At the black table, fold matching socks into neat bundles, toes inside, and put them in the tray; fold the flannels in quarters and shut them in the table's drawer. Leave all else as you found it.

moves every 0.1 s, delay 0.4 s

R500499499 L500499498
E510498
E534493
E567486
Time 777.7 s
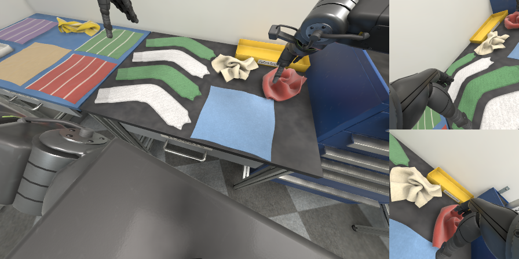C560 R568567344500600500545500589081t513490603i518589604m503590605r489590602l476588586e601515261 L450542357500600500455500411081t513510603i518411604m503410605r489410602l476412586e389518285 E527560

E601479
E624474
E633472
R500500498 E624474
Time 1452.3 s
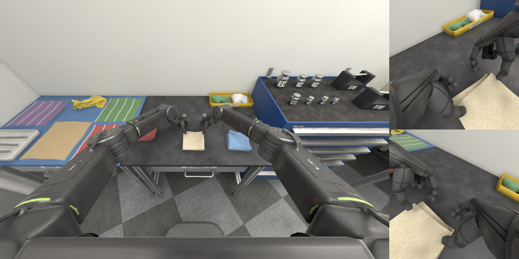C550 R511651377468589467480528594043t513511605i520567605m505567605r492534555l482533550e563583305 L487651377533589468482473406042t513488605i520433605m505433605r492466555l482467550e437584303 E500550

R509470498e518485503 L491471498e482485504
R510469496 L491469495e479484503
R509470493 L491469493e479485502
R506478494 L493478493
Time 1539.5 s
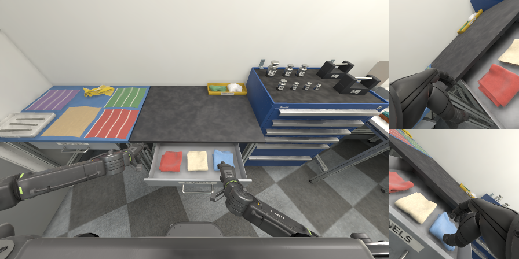C550 R532652311498595531496469595034t513516605i520563605m506563605r492533555l482533550e597614234 L436645329502599514487514402060t513497604i520424605m506424605r491466555l482467550e378573258 E500550

R477511476506500500500e483508484
R476514477506499500500
R476516478507499501500
R475520479508499501500
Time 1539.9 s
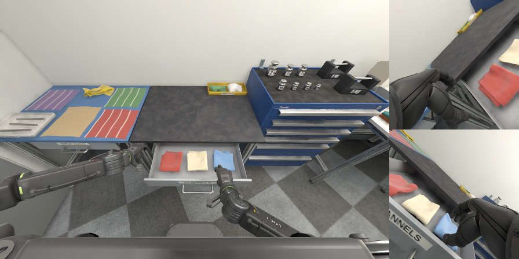C550 R525654304498593536496464593034t513516605i520563605m506563605r492533555l482533550e593617229 L436645329502599514487514402060t513497604i520424605m506424605r491466555l482467550e378573258 E500550

R475524481509499501500
R475531482509499501500
R477536484510498501500
R480539486510498501500
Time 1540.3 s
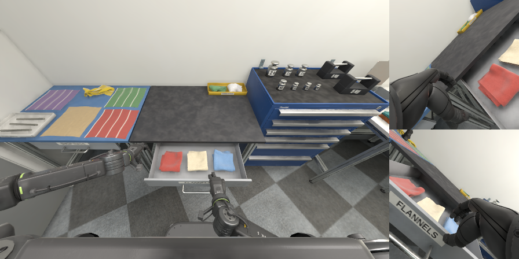C550 R518658298498591541495459591035t513516605i520563605m506563605r492533555l482533550e587619224 L436645329502599514487514402060t513497604i520424605m506424605r491466555l482467550e378573258 E500550

R485538489509498501500
R490533494507499500500
R495528498
R498523503
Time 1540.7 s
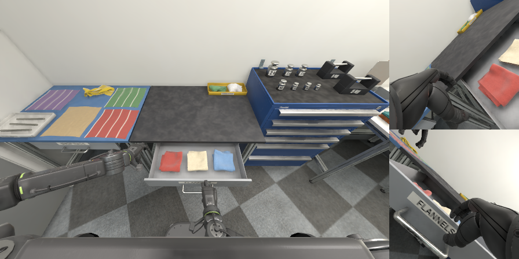C550 R510668293497586551495449586035t513516605i520563605m506563605r492533555l482533550e579622221 L436645329502599514487514402060t513497604i520424605m506424605r491466555l482467550e378573258 E500550

R500520506
R500516509
R500513510
R501510510
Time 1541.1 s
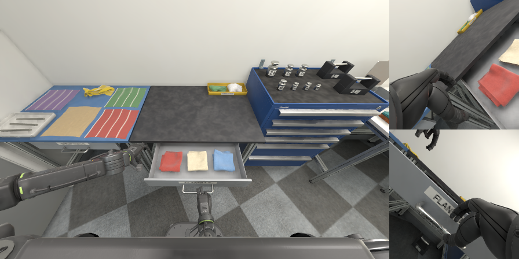C550 R506680292496582558494442581035t513516605i520563605m506563605r492533555l482533550e573624223 L436645329502599514487514402060t513497604i520424605m506424605r491466555l482467550e378573258 E500550

R501507510
R501505507
hold
hold
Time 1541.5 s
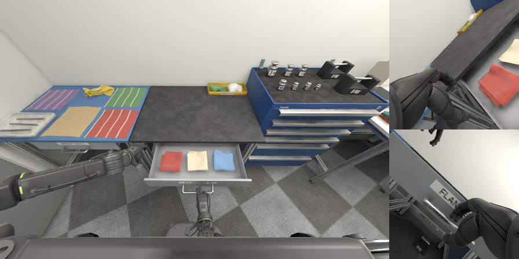C550 R506685295496582558494442581035t513516605i520563605m506563605r492533555l482533550e571625226 L436645329502599514487514402060t513497604i520424605m506424605r491466555l482467550e378573258 E500550

hold
hold
R501499500t500505500i500495500m500495500
R501499502
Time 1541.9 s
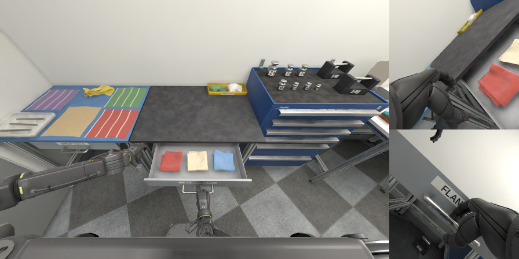C550 R506686297496582557494443582035t513516605i520563605m506563605r492533555l482533550e570626227 L436645329502599514487514402060t513497604i520424605m506424605r491466555l482467550e378573258 E500550

Rt500505500i500495500m500495500
Rt500504500i500495500m500495500
Rt500504500i500495500m500495500
R500500499t500504500i500495500m500495500
Rt500504500i500495500m500495500
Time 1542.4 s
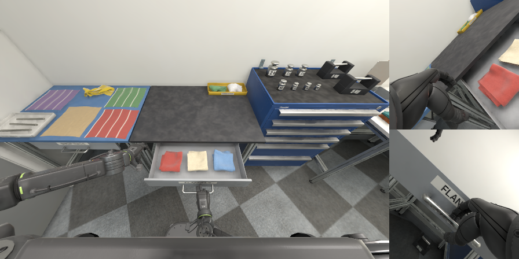C550 R506686298496582557494443582024t513521605i520558605m506558605r492533555l482533550e570626227 L436645329502599514487514402060t513497604i520424605m506424605r491466555l482467550e378573258 E500550

Rt500504500i500495500m500495500
Rt500505500i500495500m500495500
Rt500505500i500494500m500495500
Rt500505500i500494500m500495500
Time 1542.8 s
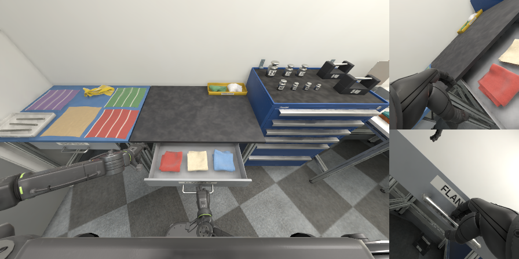C550 R506686298496582557494443582015t513525605i520552605m506552605r492533555l482533550e570626227 L436645329502599514487514402060t513497604i520424605m506424605r491466555l482467550e378573258 E500550

Rt500505500i500494500m500495500
Rt500505500m500496500
Rt500505500i499498499m500497500
Rt500505498i498493498m499498499
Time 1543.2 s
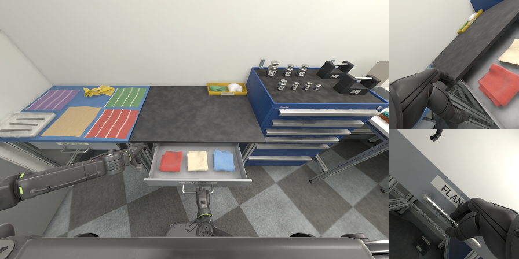C550 R506686298496582557494443582003t513530605i520546606m506546605r492533555l482533550e570626227 L436645329502599514487514402060t513497604i520424605m506424605r491466555l482467550e378573258 E500550

Rt501515493i496488495m499494496r500501498l501500498
Rt503524488i495483493m499490494r500500497
Rt503525487i495484492m499490493
R501499500i496486493m500492495r500500498l501500498
R501498502t502522489m500495497r500500498
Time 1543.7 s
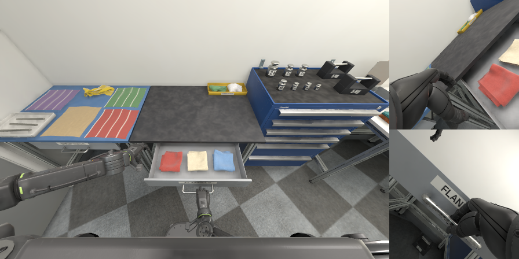C550 R506686298496582557494443582000t513533604i521545606m505541604r492533555l482533550e570626227 L436645329502599514487514402060t513497604i520424605m506424605r491466555l482467550e378573258 E500550

R501498506i496487494r500500498l500500498
R501497510i499486494r500500498l500500498
R501497514t502522489r500500498
R501497516501500501500t501522489r500500498l500500498
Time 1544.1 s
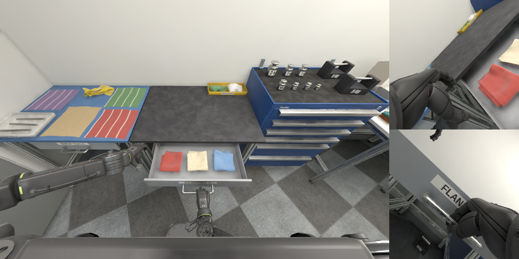C550 R506687298496582557494443582000t514536603i519543605m504536601r492533552l483533548e569626227 L436645329502599514487514402060t513497604i520424605m506424605r491466555l482467550e378573258 E500550

R501498518r500501498
R500498521l500501498e499501515
R500498523501500500500t500522489
R500497525r500501499
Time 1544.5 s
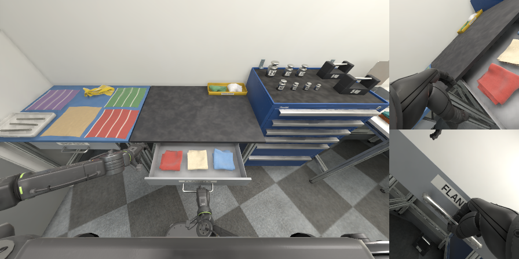C550 R506687301496582557494443582000t514536603i517543605m505536601r492533550l482533545e569626230 L436645329502599514487514402060t513497604i520424605m506424605r491466555l482467550e378573258 E500550

R501497527501500500500l500501499
R501497528501500500500t499522489
R501497530502500500500r499501499
R500497531
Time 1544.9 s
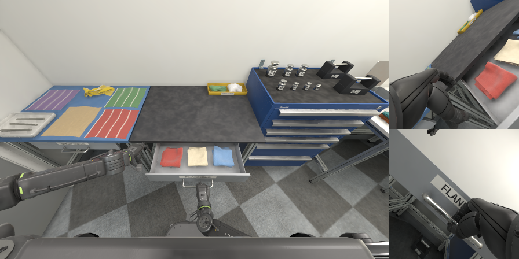C550 R506687309496581558494442581000t513536603i517543605m505536601r492534548l482534543e568627234 L436645329502599514487514402060t513497604i520424605m506424605r491466555l482467550e378573258 E500550

R500497532t498522489
R500497533501500501500
R500497533502500501500r500501500
R500498533
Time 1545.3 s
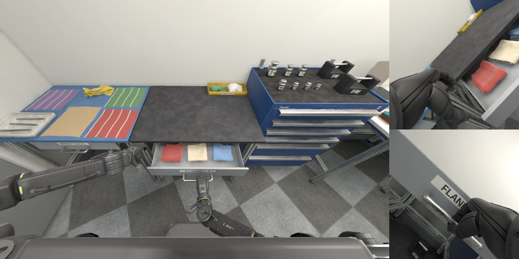C550 R506687318496580560494440580000t513536603i517543605m505536601r491535547l482535543e566627240 L436645329502599514487514402060t513497604i520424605m506424605r491466555l482467550e378573258 E500550

R500497533t497522489
R500497532501500500500
R500497532501500500500
R500497531t496522489i499486494
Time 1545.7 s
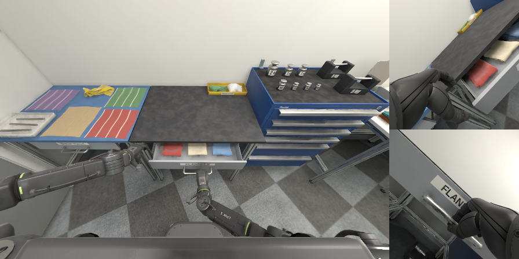C550 R506687328496579561494439579000t513536603i517543605m505536601r491536547l482535543e563627246 L436645329502599514487514402060t513497604i520424605m506424605r491466555l482467550e378573258 E500550

R500497530502499500500
R500497528
R500498527i497489495
R499498525501500500500i497490496
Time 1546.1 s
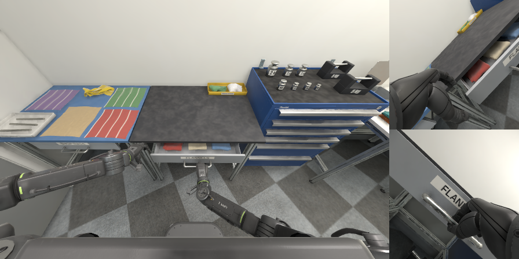C550 R506687338496579562494438578000t513536603i518543605m505535601r491536547l482535543e559626253 L436645329502599514487514402060t513497604i520424605m506424605r491466555l482467550e378573258 E500550

R499497523
R499497521t495522489i497489495
R499497519
R499497517501500500500
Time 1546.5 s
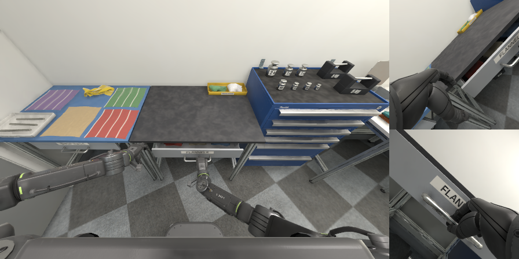C550 R506687347495578563494437577000t513536603i520542606m505535601r491536547l482535543e556624260 L436645329502599514487514402060t513497604i520424605m506424605r491466555l482467550e378573258 E500550

R500497514i498488495
R500497511
R499497508i498489495
R499498505i496493497
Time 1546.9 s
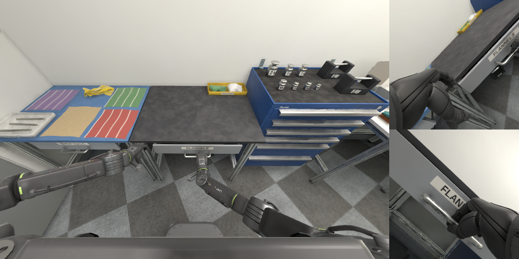C550 R506687353495577563494437577000t513536603i518542605m505535601r491536547l482535543e552623265 L436645329502599514487514402060t513497604i520424605m506424605r491466555l482467550e378573258 E500550

Ri496494498
hold
Rt495521489i496490496
hold
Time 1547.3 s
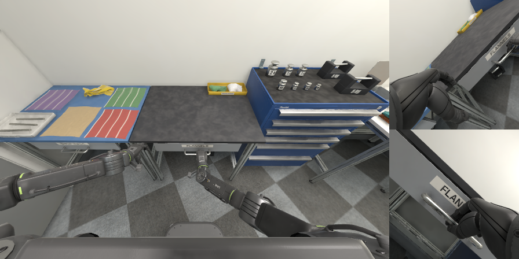C550 R506687356496577564494436577000t513536603i522541605m505535601r491536547l482535543e550621267 L436645329502599514487514402060t513497604i520424605m506424605r491466555l482467550e378573258 E500550

hold
R499497501
R499497503
R499497504
R499498505
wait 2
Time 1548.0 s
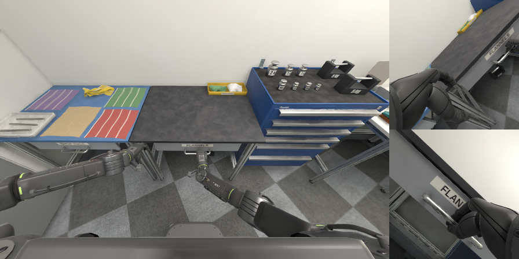C550 R506687357496577564494436577000t513536603i521542606m505535601r491536547l482535543e550621268 L436645329502599514487514402060t513497604i520424605m506424605r491466555l482467550e378573258 E500550

hold
hold
R499497501
R499497502
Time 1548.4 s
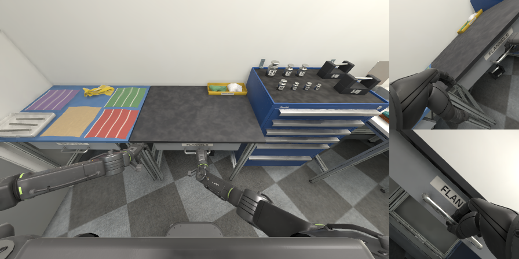C550 R506687358496577564494436577000t513536603i521542606m505535601r491536547l482535543e549621269 L436645329502599514487514402060t513497604i520424605m506424605r491466555l482467550e378573258 E500550

R499497503
R499498504
hold
hold
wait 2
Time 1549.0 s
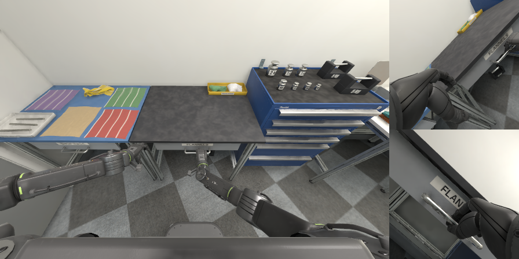C550 R506687358496577564494436577000t513535603i521542606m505535601r491536547l482535543e548620269 L436645329502599514487514402060t513497604i520424605m506424605r491466555l482467550e378573258 E500550

R500497501t497511496i498496499m500498499
R500497500t500500501i500501500m500499500
Rt500499500m500501500
Rt500499499i500502500m500503500
R500499499t499500499i500502500m501504500
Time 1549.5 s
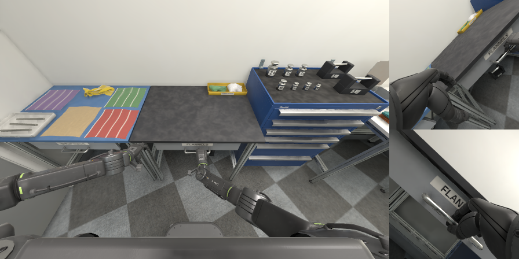C550 R506687359495577564494436577000t513535603i521541605m505535601r491536547l482535543e548620270 L436645329502599514487514402060t513497604i520424605m506424605r491466555l482467550e378573258 E500550

R500499499t499499499i500503500m501504500
Rt498491500i500512500m502514502r500498502l500500502
Rt498482501i501515501m501520504r500499502l500499502
Ri500516500m501520504r500498505l501498505
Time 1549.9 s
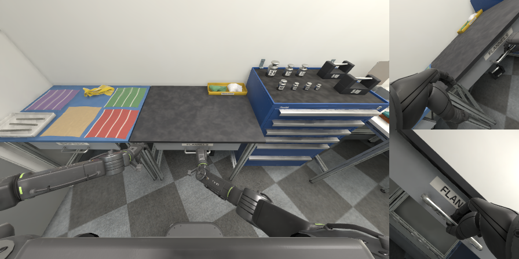C550 R506686359496577564494436576000t514532604i520543605m505535601r491536547l482535543e549620269 L436645329502599514487514402060t513497604i520424605m506424605r491466555l482467550e378573258 E500550

Rt500491501m499514503r500500504l500499503
Rt500499500r500500503
Rm499505501r500500502l500500501
Rt500501500l501500501
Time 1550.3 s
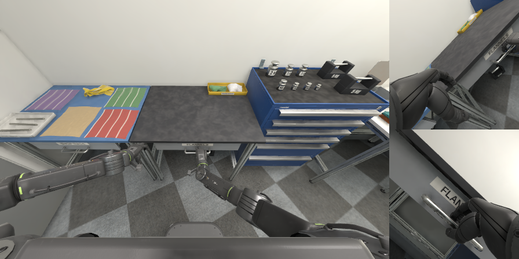C550 R506686359496577564494436577026t512518604i521558606m507554604r491535550l482534545e549620269 L436645329502599514487514402060t513497604i520424605m506424605r491466555l482467550e378573258 E500550

Rm499505500r500500502l501500501
Rm499506500l500500501
Rl500500501
Rm499506501r500499501l500500501
Rm500506502
R501497500m500507502l501500501
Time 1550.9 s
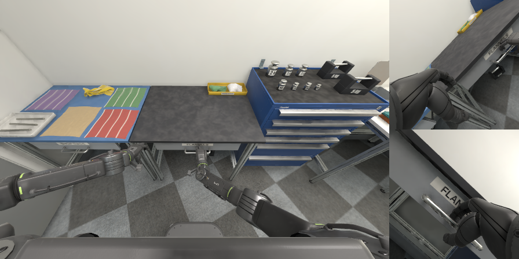C550 R506686358496577564494436577032t512516605i520562605m505560604r491535554l482533549e549621269 L436645329502599514487514402060t513497604i520424605m506424605r491466555l482467550e378573258 E500550

R501495499
R501492497
R501490494m500507501
R502488491
R502486488
R502484485m500497500
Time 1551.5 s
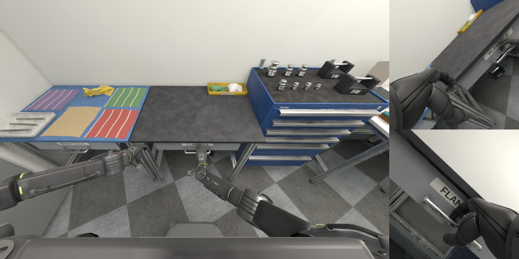C550 R506685358496577564494436577034t512516605i520562605m505562605r491534555l482533550e550621268 L436645329502599514487514402060t513497604i520424605m506424605r491466555l482467550e378573258 E500550

R503482481498500500500m500495499
R506480477496500500500
R509477472494500500500e530505473
R513475469492500500500
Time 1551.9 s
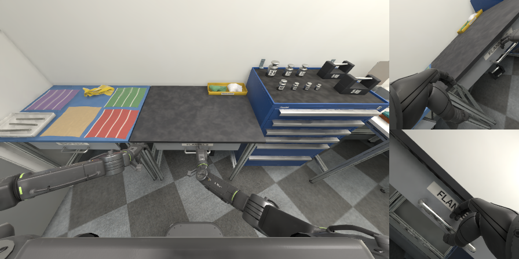C550 R506681355496577564494436577036t512516605i520562605m505567606r491534555l482533550e555623263 L436645329502599514487514402060t513497604i520424605m506424605r491466555l482467550e378573258 E500550

R517475467491499500500
R522475467490500500500
R527475469490500499500
R534475470489500499500
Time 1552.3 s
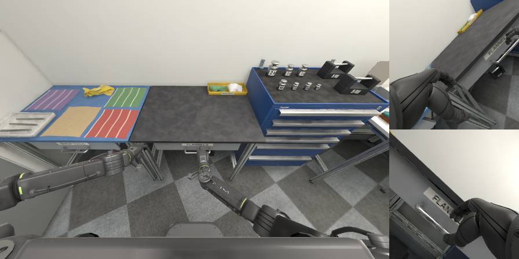C550 R509673345496582558494442581034t512516605i520562605m505563605r491534555l482533550e564625255 L436645329502599514487514402060t513497604i520424605m506424605r491466555l482467550e378573258 E500550

R539476472489500499500e548484487
R543477474489500499500
R545479476490500499500
R545481479491500499500
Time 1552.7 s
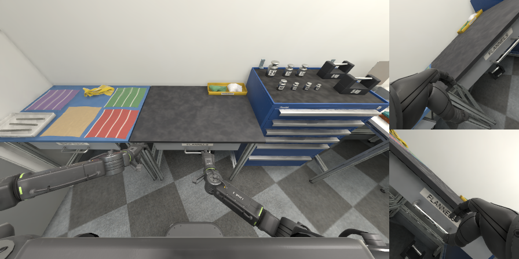C550 R518666335496588548494452588034t512516605i520562605m505563605r491534555l482533550e577624247 L436645329502599514487514402060t513497604i520424605m506424605r491466555l482467550e378573258 E500550

R543483481492500499500
R535486485494500500500
R522492491
hold
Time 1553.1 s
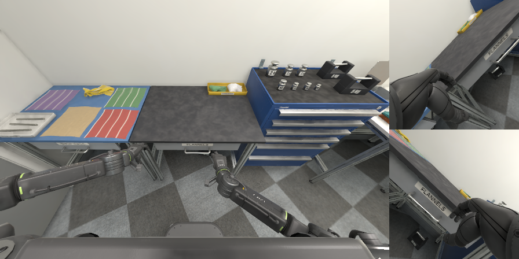C550 R530660328497592539493461592034t512516605i520562605m505563605r491534555l482533550e593617243 L436645329502599514487514402060t513497604i520424605m506424605r491466555l482467550e378573258 E500550

hold
hold
hold
R501499499
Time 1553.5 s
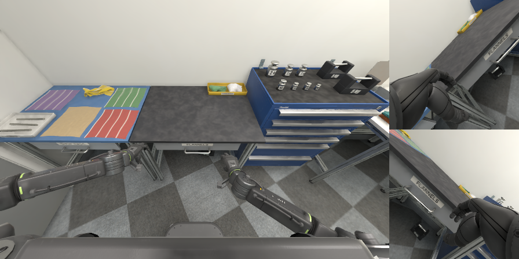C550 R539656324497594534493466594034t512516605i520562605m505563605r491534555l482533550e601611241 L436645329502599514487514402060t513497604i520424605m506424605r491466555l482467550e378573258 E500550

hold
hold
hold
hold
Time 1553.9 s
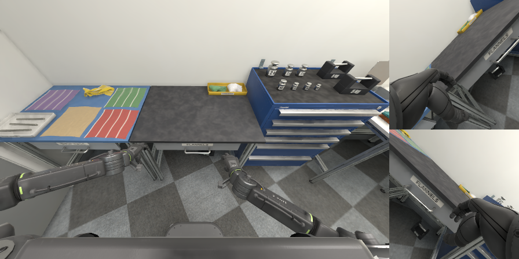C550 R539656324497594534493466594034t512516605i520562605m505563605r491534555l482533550e601611241 L436645329502599514487514402060t513497604i520424605m506424605r491466555l482467550e378573258 E500550

hold
hold
hold
hold
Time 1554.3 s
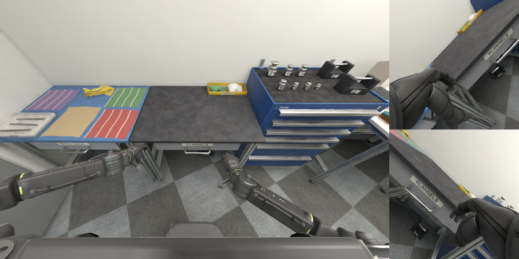C550 R539656324497594534493466594034t512516605i520562605m505563605r491534555l482533550e601611241 L436645329502599514487514402060t513497604i520424605m506424605r491466555l482467550e378573258 E500550

done
